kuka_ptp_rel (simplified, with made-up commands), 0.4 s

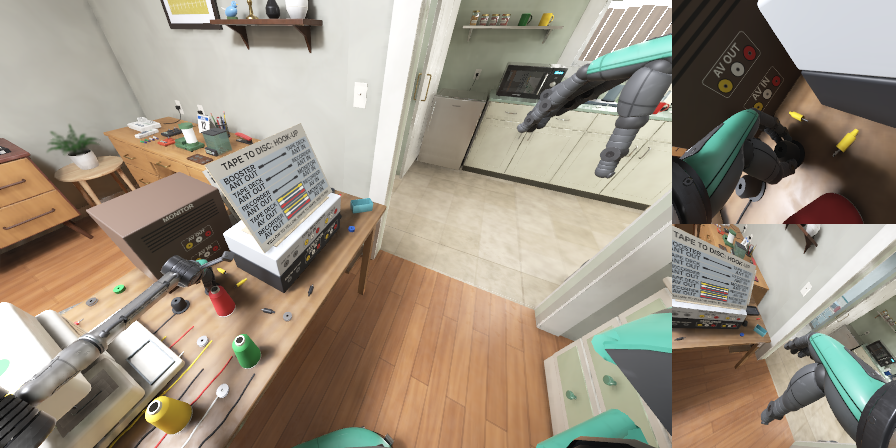R joints 75 124 -36 127 112 -69 15, 314 -404 545, 14 -1 -99, 99 0 14, 96, tips 15 -12 123, 21 106 124, 4 106 125, -13 107 122, -28 104 102. L joints 47 27 -57 57 22 -48 54, 622 249 27, -1 0 -100, -96 -28 1, 26, tips 15 -25 124, 24 -66 125, 6 -67 125, -9 -40 58, -21 -40 53. Torso joints 331. Base. Head -15 38. Camera 104 -23 657, 73 -21 -65, -27 -96 1

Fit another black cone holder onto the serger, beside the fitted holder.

R: PTP_REL {A1 0.03, A2 0.01, A3 0.14, A4 -0.02, A5 0.08, A6 -0.11, A7 0.01}
L: PTP_REL {A1 0.18, A2 8.23, A3 -0.11, A4 14.60, A5 3.48, A6 -7.36, A7 0.65}
L: GRIP(11.6)
L: SET_ring({ring_x -0.9, ring_y -1.6, ring_z -1.4})
